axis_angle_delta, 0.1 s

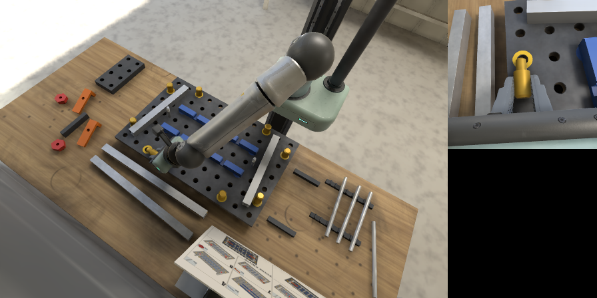R 594 -239 56, -2 -66 -75, -100 3 0, 22. Base. Camera 838 110 807, -45 -21 -87, -52 85 7

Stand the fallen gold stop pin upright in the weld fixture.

position: 0.0 0.0 0.0; gripper: 0.0
base: 0.0 0.0 0.0
